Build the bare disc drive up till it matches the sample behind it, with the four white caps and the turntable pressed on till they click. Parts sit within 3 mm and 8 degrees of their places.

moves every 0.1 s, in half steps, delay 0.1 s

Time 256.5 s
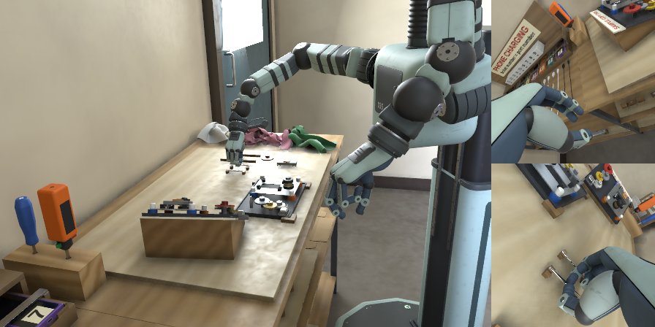C520 R489624582500600500469500405000t515531590i517543591m505537558r492534551e551542626 L541579405501600500599499512020t512477604i520444606m505445605r492466555e589478441

R502478499m500500497r500500498
R502478499
R502482499
Rm500500499r500501499
R502496499
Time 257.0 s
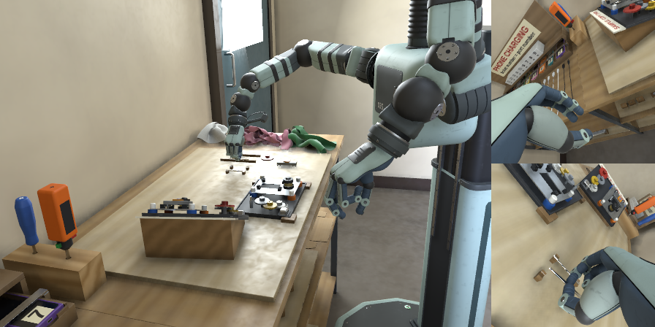C520 R489619582500600500469500405000t515532590i517543591m505537555r492534549e552540627 L541579405501600500599499512020t512477604i520444606m505445605r492466555e589478441

hold
hold
R510494484500502500500
R519488469
R531482452
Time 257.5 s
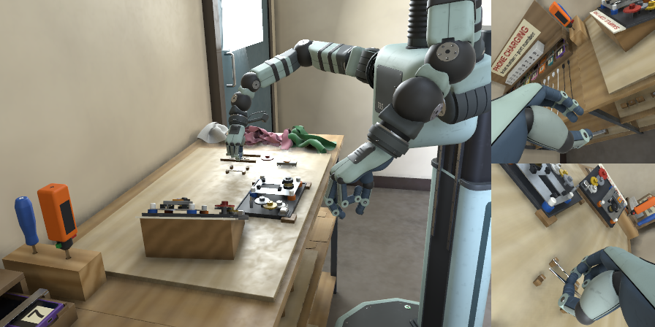C520 R490618579500600500469500405000t515532590i517543591m505537555r492535549e553540627 L540579406501600500599499512020t512477604i520444606m505445605r492466555e589478441

R539480439500502500500
R546482427e506504506
R550484419501502502500
R553490416501504502500
R551494415
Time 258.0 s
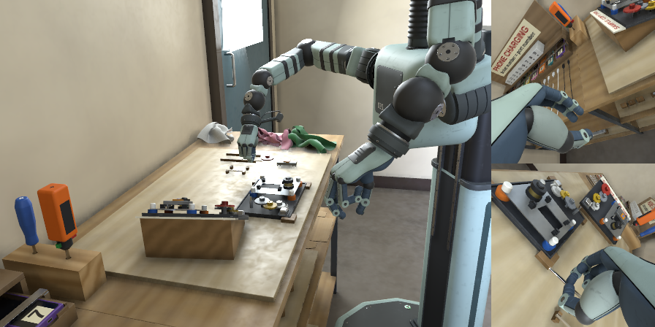C520 R502614559499600500466500406000t515532590i517543591m505537555r492535549e554540628 L541579405501600500599499512020t512477604i520444606m505445605r492466555e589478441

R552500418500502500500
R549502424500502500500
R541504437
R530504450498502501500
R521508468
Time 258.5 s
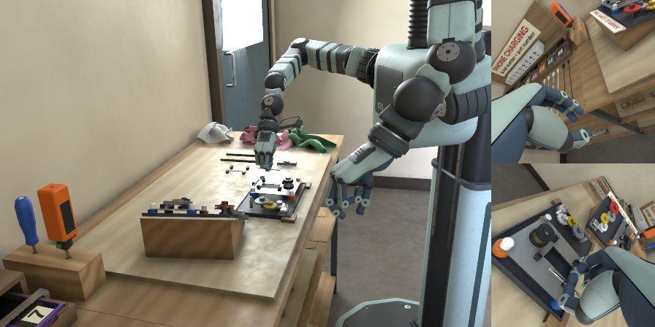C520 R513615540499600500464500407000t515532590i517543591m505537555r492535549e547538622 L540579405501600500599499512020t512477604i520444606m505445605r492466555e589478441

R515514481
hold
R504502499500500500500
hold
hold
R500504500
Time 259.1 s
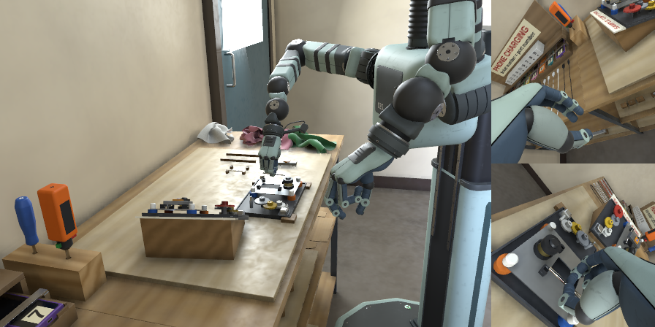C520 R515617538499600500464500407000t515532590i517543591m505537555r492535549e545539620 L541579405501600500599499512020t512477604i520444606m505445605r492466555e589478441

R498508501499500498500e494510495
R498510501499502496500e494510495
R498510501499502496500e497508499
R499510498
R498506494
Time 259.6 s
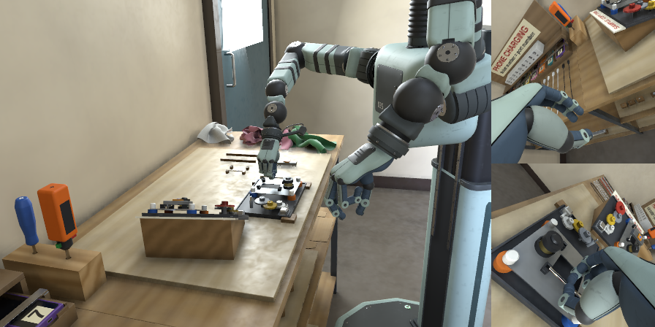C520 R514620538501600500463500407000t515532590i517543591m505537555r492535549e544541620 L541579405501600500599499512020t512477604i520444606m505445605r492466555e589479441

R498504494
R499506498
R502506499
R504506501
R506506500
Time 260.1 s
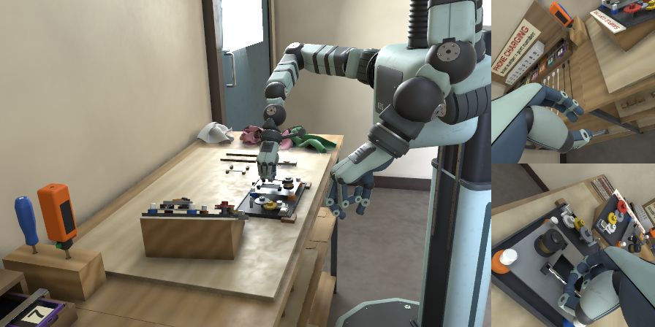C520 R514621537501600499463500407000t514532590i517543591m505537555r492535549e543542619 L541579405501600500599499512020t512477604i520444606m505445605r492466555e589478441

R508506499
R510506499
R511504501
hold
R504502501
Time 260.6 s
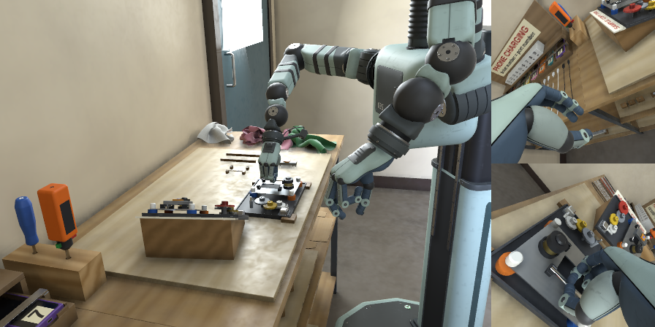C520 R515621537501600499463500407000t514532590i517543591m505537555r492535549e543542619 L540579405501600500599499512020t512477604i520444606m505445605r492466555e589478441

hold
Rt502504499i500497499r500501499
Rt502503499
Rt501501500i500499500r499500500
Rt500499500i501500500r500499501
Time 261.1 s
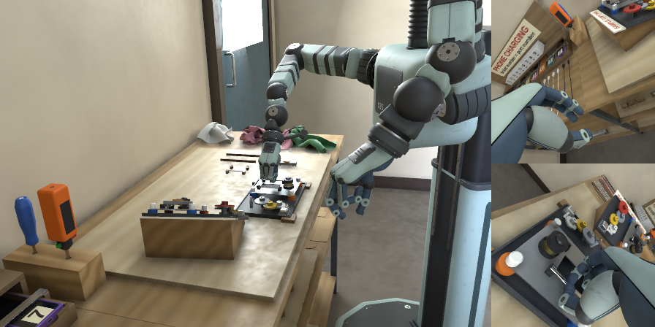C520 R515621537501600499463500407000t514532590i516543591m505537555r492536548e543542619 L541579405501600500599499512020t512477604i520444606m505445605r492466555e589478441

Ri500501500
Rt500499500i500501500
Rt500498500i500502500
Rt500496500i500503500
Rt500492501i499509500m500500502r500500502
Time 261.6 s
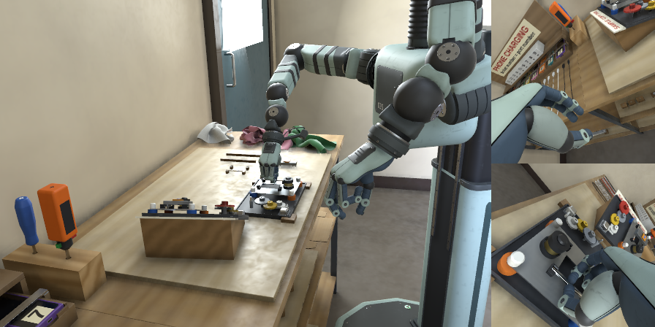C520 R515622537501600500463500407000t514529590i517546591m505537555r492535549e543542619 L541579405501600500599499512020t512477604i520444606m505445605r492466555e589478441

Rt500494501m500500505r500499504
Rt500497500i498506500m500499506r500499505
R502494499t501501500i499502500m500500505
R499478503m500500503r500500503
R493464511t500501500m500500502
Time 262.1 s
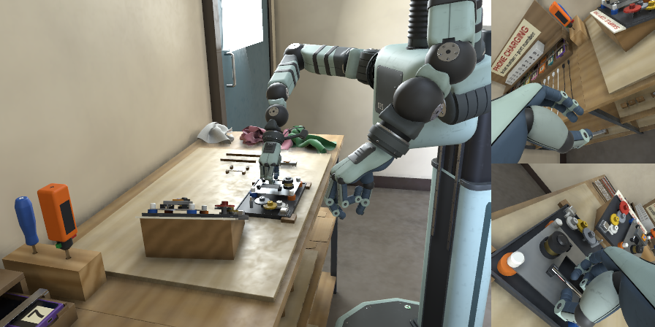C520 R515620537501600500463500407007t515525590i515554592m505537561r492534554e544541619 L540579405501600500599499512020t512477604i520444606m505445605r492466555e589478441

R472470536500498500500
R447484565501496502500
R433496580501496502500
R429504586500496500500
R429510586500496500500
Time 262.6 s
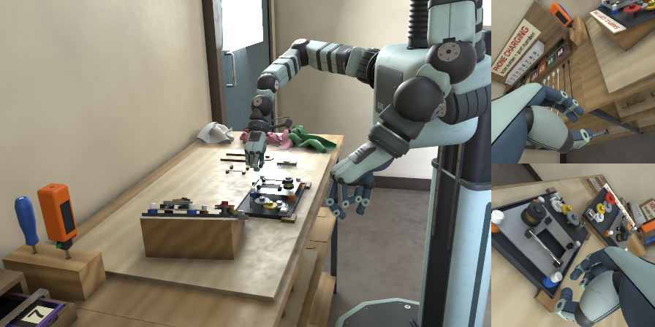C520 R501616553501600500466500406007t514525590i515554592m505536562r492534555e549539624 L541579405501600500599499512020t512477604i520444606m505445605r492466555e589478441

R432512583501496502500
R443512571e489508491
R455512556503498501500e486510490 Le495498497
R468510539
R479506526
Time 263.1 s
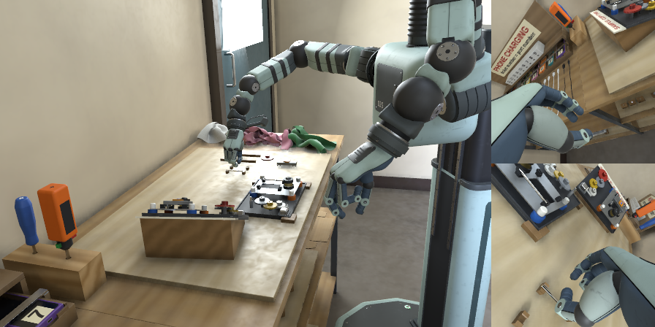C520 R486620571500600500469500405007t514525590i515554592m505536562r492534555e547541623 L540579406501600500599499512020t512477604i520444606m505445605r492466555e589478441

R490500514
R499500503500498500500
hold
hold
R504508499t500501500i500499500
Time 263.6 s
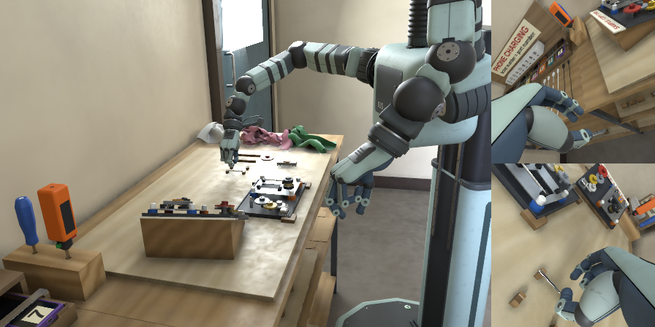C520 R485620573500600500469500405007t514525590i515554592m505536562r492534555e546541622 L541579405501600500599499512020t512477604i520444606m505445605r492466555e589478441

R506518500500502500500i500498499
R504524501i500499500
R502522499
R502518499
R502510499
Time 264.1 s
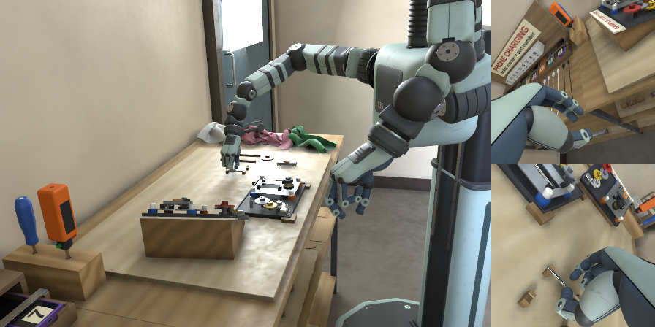C520 R485626573500600500469500405006t514526590i515553592m505536562r492534555e545543621 L540579405501600500599499512020t512477604i520444606m505445605r492466555e589478441

hold
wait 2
Rt500502500i500497500
Rt500503500i500495500
Rt500503500
Rt500503500i501495500
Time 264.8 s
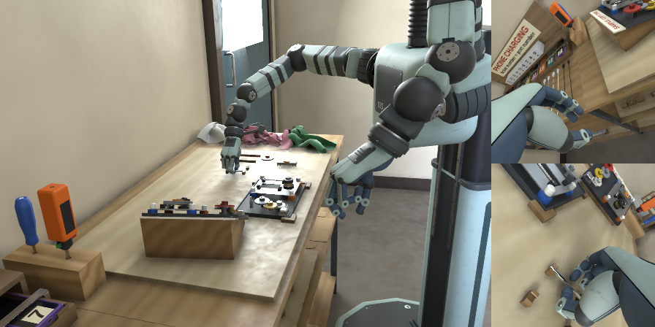C520 R485627572500600500469500405002t514528590i515550592m505536562r492534555e545543621 L540579405501600500599499512020t512477604i520444606m505445605r492466555e589478441

Rt500503500i501495500
Rt500503500i501495500
Rt500503500i500496500
R502500499t500501500i499500500
Rt500501498i500498498
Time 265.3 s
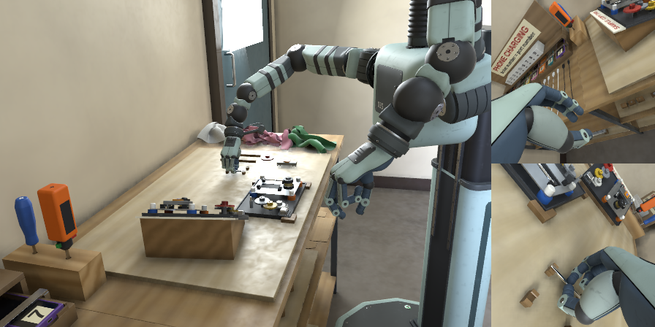C520 R485626572500600500469500405000t514531591i516544592m505536562r492534555e545543621 L541579405501600500599499512020t512477604i520444606m505445605r492466555e589478441

Rt501503498i501496497m500500497r500500497
R502496499
R502492499
R503486501t500503499m500500497r500500498
R503480501r500500498
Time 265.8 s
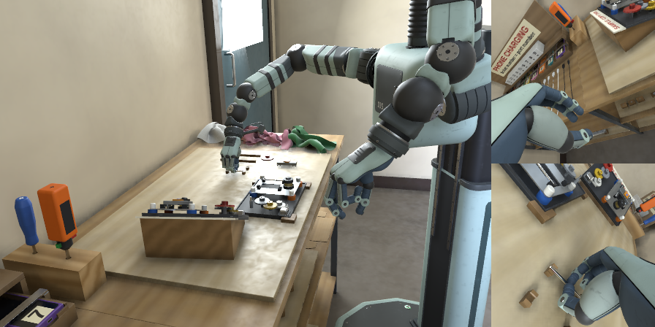C520 R485626572500600500469500405000t515532590i516543591m505536559r492534553e546543622 L540579405501600500599499512020t512477604i520444606m505445605r492466555e589478441

R502478499m500500497r500500498
R502478499t500503499m500500497r500500498
R502478499
R501480497
R502486499m500501499r500501499
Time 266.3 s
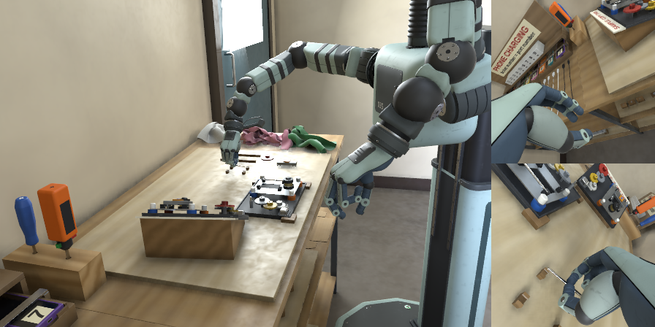C520 R485620573500600500469500405000t515532590i516543591m505537555r492534550e547540622 L540579405501600500599499512020t512477604i520444606m505445605r492466555e589478441

R502492499
hold
hold
R510494484
R519488467499500498500
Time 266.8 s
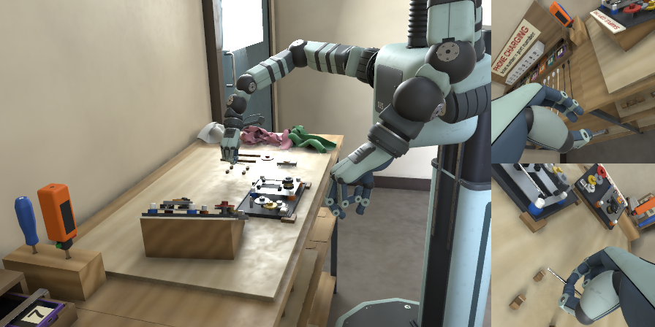C520 R485619572500600500469500405000t515532590i516543591m505537554r492535549e547540622 L540579405501600500599499512020t512477604i520444606m505445605r492466555e589478441

R529482447499502496500
R537478432499504496500
R544478419498504494500e491500492
R548484413498502494500
R549492411498502494500
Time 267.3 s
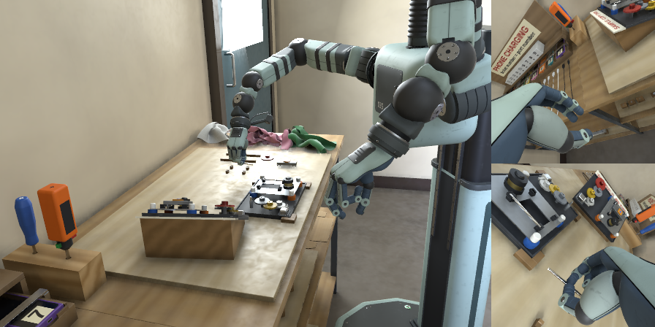C520 R495615555504600499466501406000t515532590i516543591m505537554r492535549e545539621 L541579405501600500599499512020t512477604i520444606m505445605r492466555e589478441

R549496409498504494500
R547500411498504492500
R547500416496502493500
R540502428496502495500
R531504446e476510472
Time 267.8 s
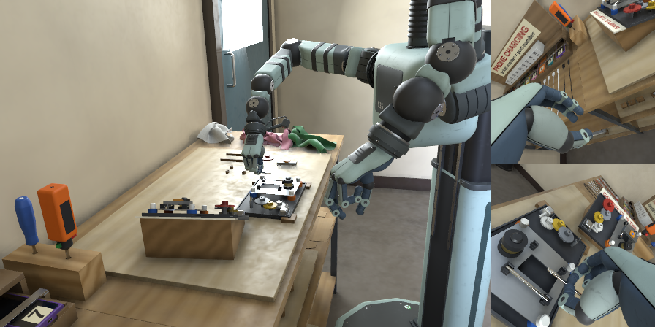C520 R507614531510599497464501407000t515532590i516543591m505537554r492535549e538538612 L540579405501600500599499512020t512477604i520444606m505445605r492466555e589478441

R519510467499502498500
R512516484
R506512494
hold
hold
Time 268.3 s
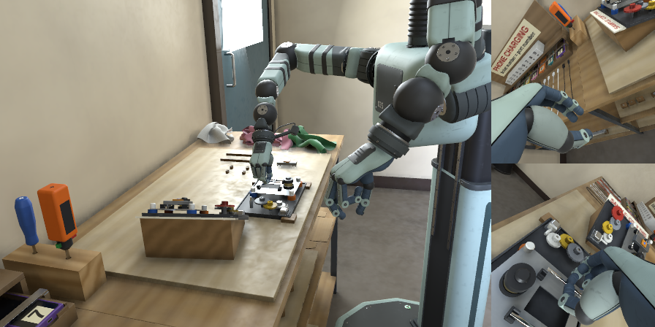C520 R510617525511599497463501407000t515532590i516543591m505537554r492535549e535540609 L540579405501600500599499512020t512477604i520444606m505445605r492466555e588478441

hold
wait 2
R499498503
hold
hold
R503500501
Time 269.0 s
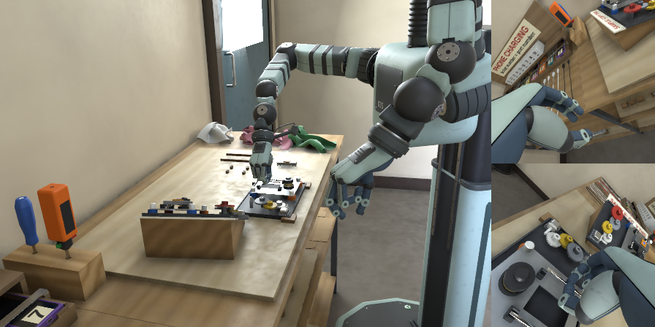C520 R510617525511599496463501407000t515532590i516543591m505537554r492535549e535540609 L541579405501600500599499512020t512477604i520444606m505445605r492466555e588478441

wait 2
R503502501498500494500
R501506504496500489500
R499508504496500487500
R499508504496500487500
R501506504496500487500
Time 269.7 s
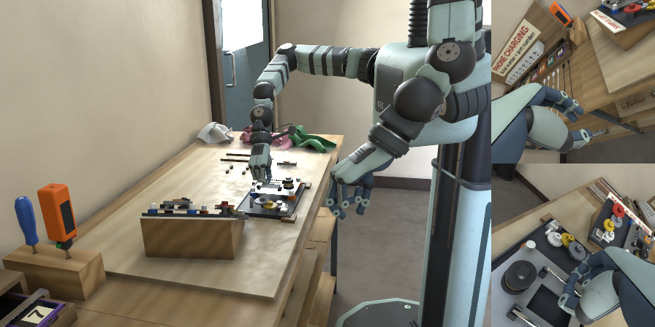C520 R510619525519598494463501407000t515532590i516543591m505537554r492535549e535542609 L540579405501600500599499512020t512477604i520444606m505445605r492466555e588478441

R503508501496500487500
R500508500
R499508496
R501508496500500500500
R501506497
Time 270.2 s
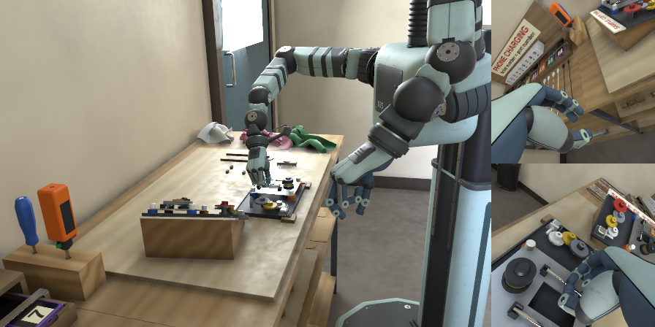C520 R510621525526596492463502407000t515532590i516543591m505537554r492535549e534543608 L541579405501600500599499512020t512477604i520444606m505445605r492466555e588478441

R502506499
R503510501
R504508501
R508508499
R511508501
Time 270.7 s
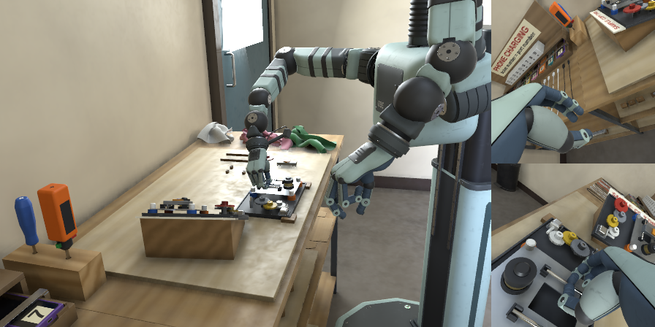C520 R510621525526596491463502407000t515531589i516543590m505537554r492535549e534544608 L541579405501600500599499512020t512477604i520444606m505445605r492466555e588478440

R511508501
R509506501
hold
hold
Ri500498500r500501499
Rt500501500i500499500r500500499
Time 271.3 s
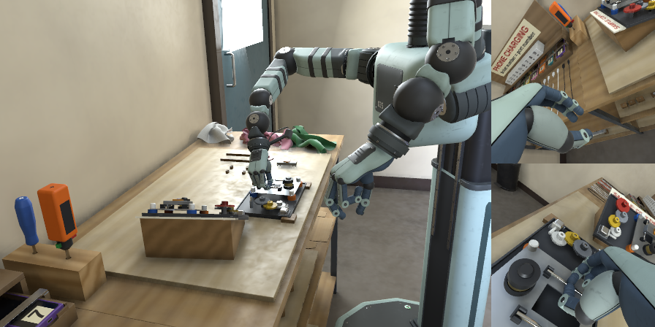C520 R511622524526596492463502407000t514532590i516543590m505537554r492535549e534544608 L541579405501600500599499512020t512477604i520444606m505445605r492466555e588478441

Rt500499500i500501500r500499500
Rr500499501
Rt500499500i500501500r500500501
Rt500498500i500501500
Rt500496500i499503500
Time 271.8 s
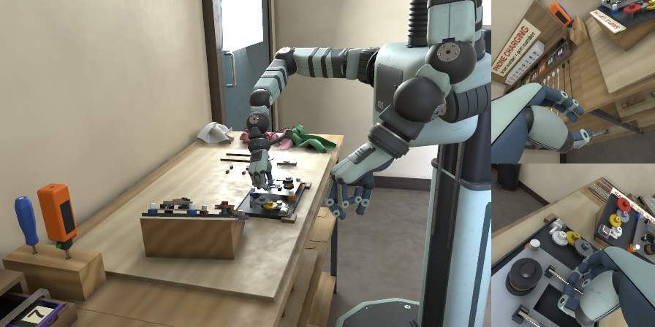C520 R512622525526596492463502407000t514530590i516545591m505537554r492535549e534544608 L541579405501600500599499512020t512477604i520444606m505445605r492466555e588478441

Rt500494500i499508500m500499502r500500502
Ri498509501m500500505r500499504
Rt500498501i499506501m500499505r500499504
R500496500m500500505r500499504
R500486500m500500504
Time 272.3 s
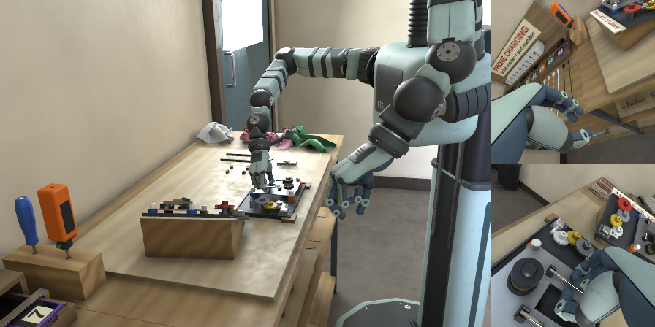C520 R512622525526596492463502407008t514525590i515554592m505537559r492534553e534544608 L541579405501600500599499512020t512477604i520444606m505445605r492466555e588478441

R503474501
R503472501r500500501
R503476501
R503486501
R502494499
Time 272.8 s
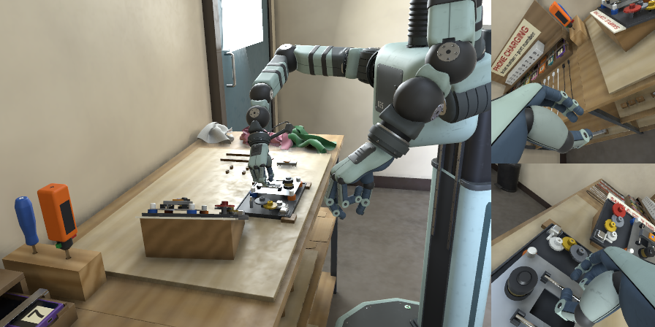C520 R512617525526596492463502407007t514525591i515554592m505537562r492534555e535541609 L541579405501600500599499512020t512477604i520444606m505445605r492466555e588478441

hold
hold
hold
Rt501498503i500503505m500500504
Rt501488511i498514512m499501517
Rt500475514i502526513m498519536
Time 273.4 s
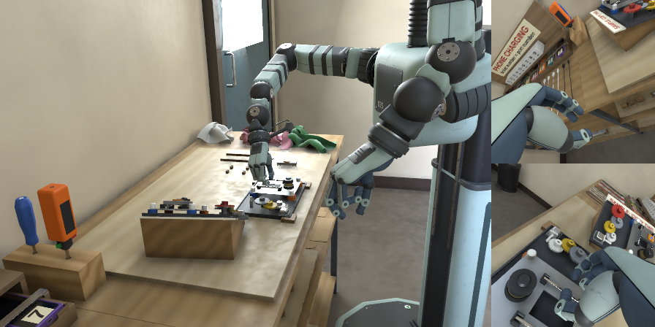C520 R512617524526596492463502407012t515522594i514558597m505536567r492534555e535541609 L541579405501600500599499512020t512477604i520444606m505445605r492466555e588478441

Rt500472510i504529507m499546538
Rt499475502i506521501m501546525
Rt498486499m502536508
Ri503504499m501517500
Ri501501500
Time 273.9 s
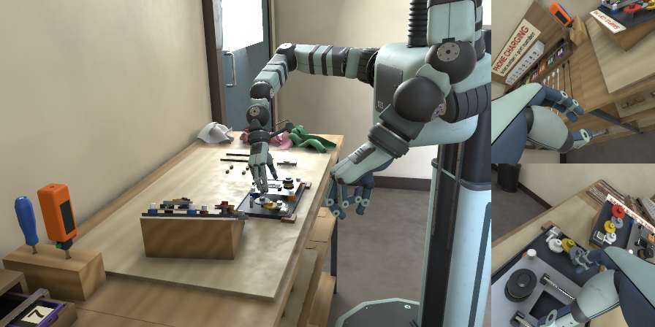C520 R512617524526596492463502407081t513490603i519589604m505586605r492534555e535541609 L541579405501600500599499512020t512477604i520444606m505445605r492466555e588478441

Rt500499500
R501494504500498500500t500506501i500494501m500496500
R503482510t500510501i500490501m500492500
R508472525501498502500t500513501i500488500m500489500
R516478551502498506500i500490500m500489500e534496542
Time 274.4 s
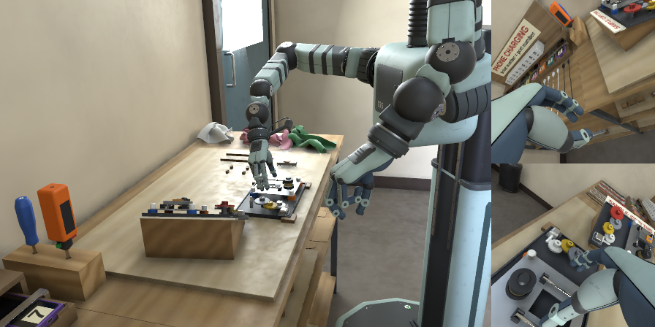C520 R512613527526596492464502407071t513497604i520579605m505582605r492534555e536539611 L540579405501600500599499512020t512477604i520444606m505445605r492466555e588478441

R524488576503498510500i500490500m500489500
R527496592506498511500i500490500m500489500
R529498598506496513500t500502498i500489500m500489500
R530500600506496513500t500506499i500495500m500495500
R529502598506496511500t500509500i500495500m500495500
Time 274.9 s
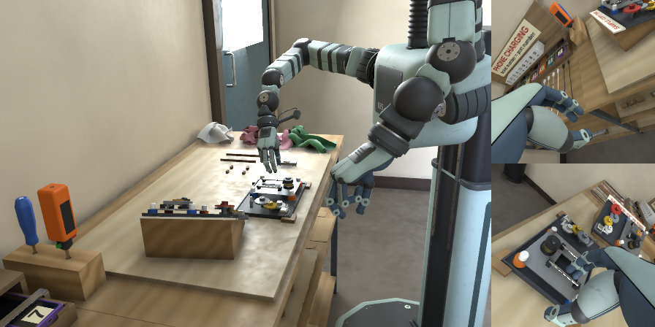C520 R519612551515599497466502406047t513506604i520565605m505566605r492534555e555539628 L541579405501600500599499512020t512477604i520444606m505445605r492466555e589478441

R528506596506496511500t500511500m500496500
R528510596506496511500t500503500i500497500m500497500r500500499
R528512596506496511500t500499500i501500500m501500500r499500500
R526514588506496511500t500501500i500499500m500499500r499500500
R521512571505498509500t500502500r500500501
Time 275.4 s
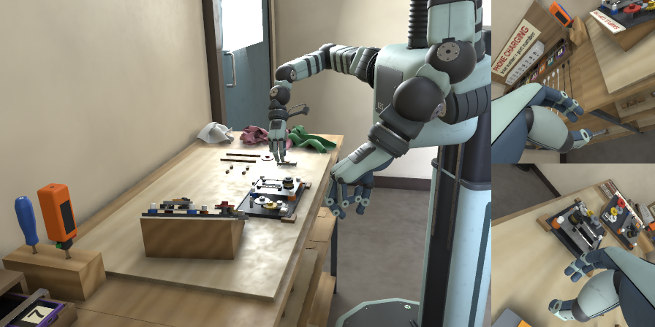C520 R526615577505600501469503405038t513512605i520562605m505563605r491534555e579547639 L541579406501600500599499512020t512477604i520444606m505445605r492466555e589478441

R516510556504498507500t500507499i499497499m500497499r500500499
R512512536t500502500i500501500m500499500r501500500
R509514520501500502500m500501500e518500503
R505508509t500500501i500502501m500501501r500500501
hold
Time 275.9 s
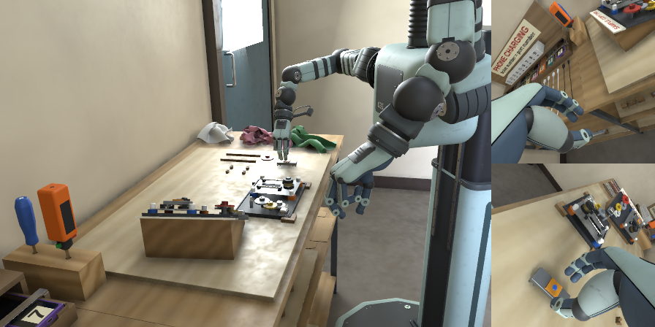C520 R528618586502600503470503405034t513516605i520563605m505562605r492534555e587550641 L540579405501600500599499512020t512477604i520444606m505445605r492466555e588478441

Rt500501500
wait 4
R501498497
hold
hold
R506508498501494502500
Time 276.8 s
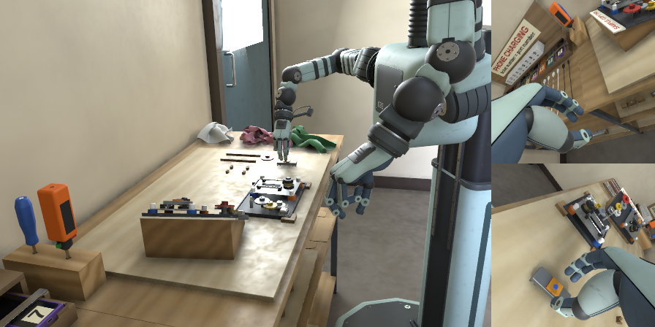C520 R528618586502600503470503405033t513517605i520563606m505562605r491534556e587550641 L540579405501600500599499512020t512477604i520444606m505445605r492466555e588478441

R510516497503490501500
R508522498503492501500
R504522499
R502518499
R502512499
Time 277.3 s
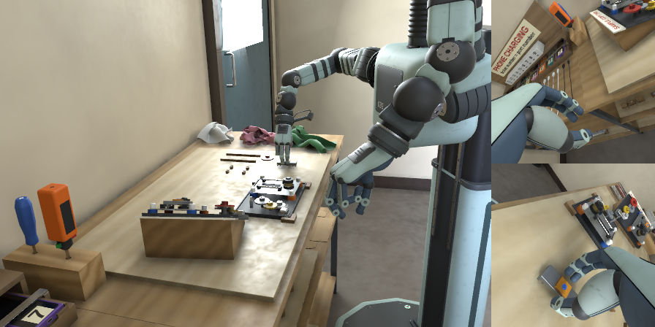C520 R529623586501600504475504403033t513517605i520563606m505562605r491534556e585550641 L540579405501600500599499512020t512477604i520444606m505445605r492466555e588478441

hold
hold
Rt500502500i500497500m500498500
Rt500505500i500494500m500494500
hold
Rt500505500i500493500m500494500
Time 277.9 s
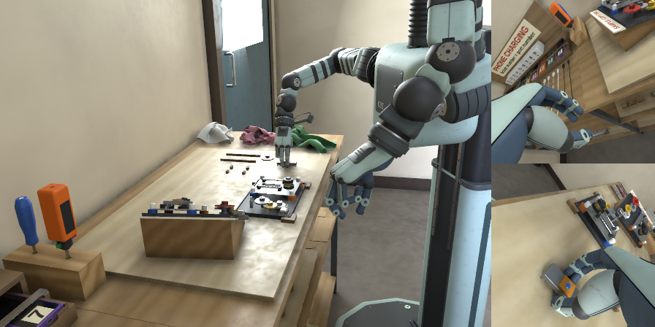C520 R529624585500600504475504403027t513519605i520560606m505559606r491534556e585550640 L541579405501600500599499512020t512477604i520444606m505445605r492466555e588478441

Rt500505500i500493500m500494500
Rt500505500i500493500m500494500
Rt500500499i500492499m500499499
Rt500503499i500496499m500497499
Rt500510497i499495498m500495498r500500498
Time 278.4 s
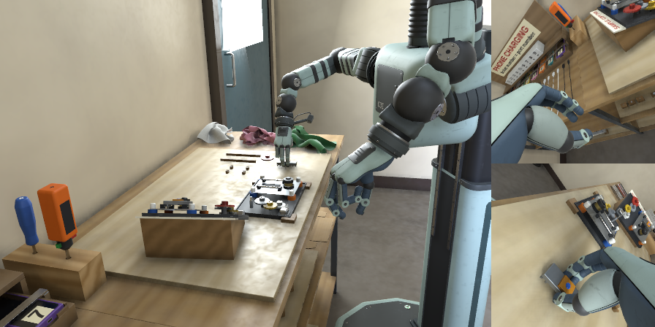C520 R529624585500600504475504403020t513521605i520553606m505554606r491534556e585550640 L541579405501600500599499512020t512477604i520444606m505445605r492466555e588478441

Rt501516496i499494498m500493498
R502498499t502517495i499492497m500493497r500500497
R502492499
R502484499m499493497r500500498
R501476497r500500498
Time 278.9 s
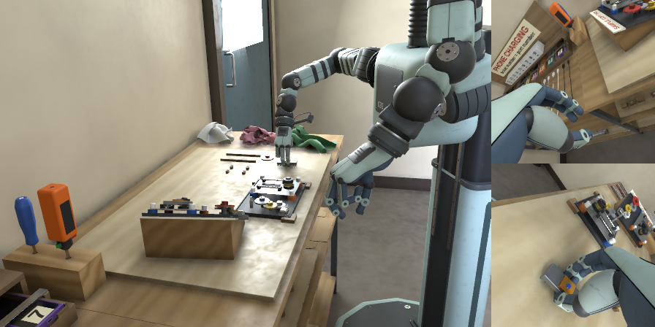C520 R529623586501600504475504403017t513523604i520553606m506553605r491534553e586550641 L540579406501600500599499512020t512477604i520444606m505445605r492466555e588478441

R501472497t501515496r500500498
R502472499
R502476499r500500498
R502486499
R502494499
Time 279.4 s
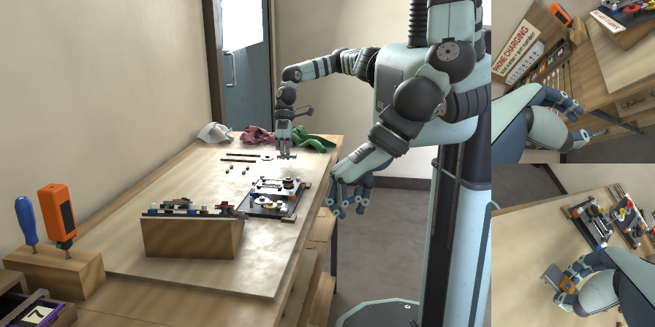C520 R529617585500600504475504403017t513523604i520553605m505553605r491534550e587550641 L541579405501600500599499512020t512477604i520444606m505445605r492466555e588478441

Rt502515496r500501498
R502498499
R501498497
R498494492500506500500
R491492486500514500500r500501499
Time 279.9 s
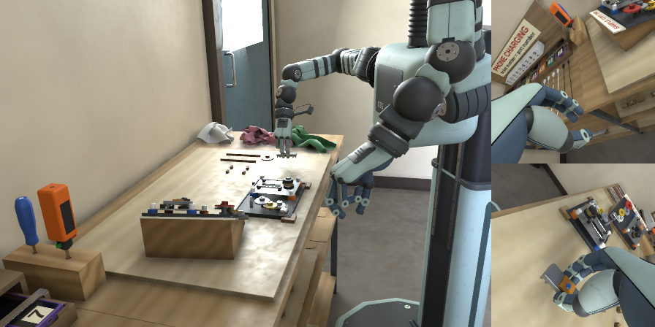C520 R529616585501600504473504404017t513523604i520553605m505553605r491535548e587550641 L541579406501600500599499512020t512477604i520444606m505445605r492466555e588478441

R484488476498522501500
R477486467498528501500
R475482462500534500500
R474482458500536500500
R475484455500536500500
